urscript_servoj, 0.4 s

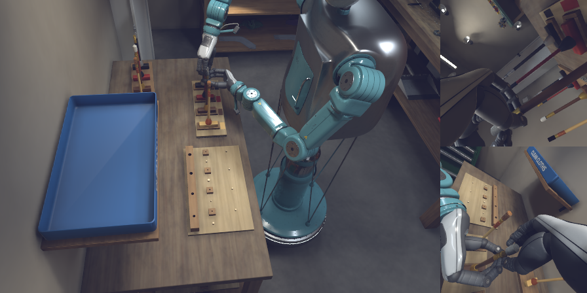R joints 122 48 -136 117 90 -24 9, 438 -161 248, 0 0 -100, 56 83 0, 22, tips 15 28 124, 24 65 125, 6 66 125. L joints 21 1 -63 88 -69 -12 -1, 439 -178 203, 96 -26 0, 26 96 -11, 5, tips 12 -20 126, 20 -39 113, 5 -41 113. Torso joints 395. Base. Camera 538 928 1104, -10 -63 -77, -99 11 4
servoj([2.1264, 0.8412, -2.3765, 2.0464, 1.5743, -0.4120, 0.1540]) # right
rq_move(196) # right
set_thumb([0.015, 0.028, 0.124]) # right
set_index([0.024, 0.065, 0.125]) # right
set_middle([0.006, 0.066, 0.125]) # right
servoj([0.3714, 0.0210, -1.1045, 1.5383, -1.2020, -0.2009, -0.0149]) # left
rq_move(242) # left
set_thumb([0.012, -0.020, 0.126]) # left
set_index([0.020, -0.039, 0.113]) # left
set_middle([0.005, -0.041, 0.113]) # left
set_torso([0.395])
set_base([0.000, 0.000, 0.0000])

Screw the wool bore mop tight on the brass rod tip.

servoj([1.7673, 0.8848, -1.9136, 1.7952, 2.0862, -0.8317, -0.8621]) # right
servoj([0.3760, 0.0233, -1.1105, 1.5415, -1.1914, -0.2079, -0.0194]) # left
rq_move(255) # left
set_thumb([0.014, -0.042, 0.122]) # left
set_index([0.019, -0.030, 0.107]) # left
set_middle([0.003, -0.033, 0.108]) # left
set_base([0.000, 0.000, 0.0001])
